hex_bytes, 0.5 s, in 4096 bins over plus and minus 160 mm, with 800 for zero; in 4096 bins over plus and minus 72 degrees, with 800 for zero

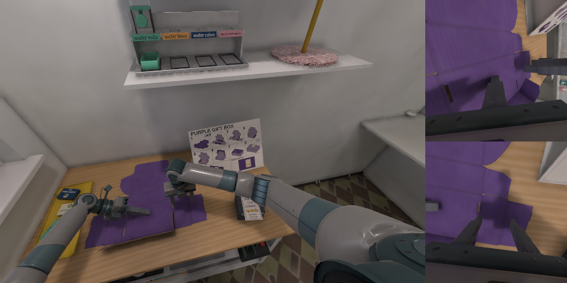R -143 777 405, -2 100 0, 96 2 26, 72. L -317 803 369, 73 66 18, 65 -75 14, 0. Base. Camera 819, 0 67 74, 100 0 0

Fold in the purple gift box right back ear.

B337BE90A8137FC7966F38027FA7FE800800800FFF800800800
